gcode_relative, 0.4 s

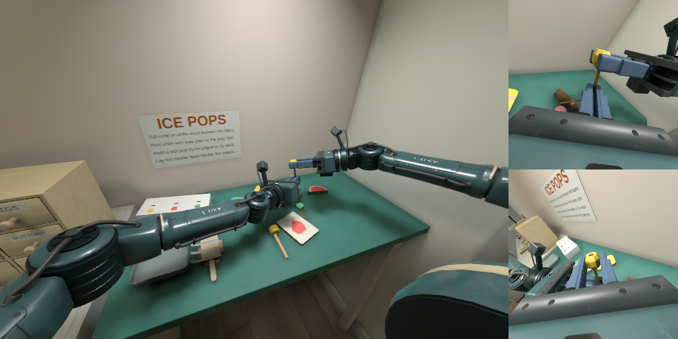R 522 -343 150, 65 70 -28, 68 -71 -19, 23. L 501 -342 101, 46 -88 -11, -82 -47 33, 4. Base. Camera 113 -35 399, 81 -33 -48, -38 -92 0

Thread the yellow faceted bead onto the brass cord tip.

T1 G91 G1 X-4.1 Y-1.3 Z-11.4 A0.0 B0.0 C0.0 S0.4
T2 G91 G1 X0.0 Y0.0 Z0.0 A0.0 B0.0 C0.0 S0.4
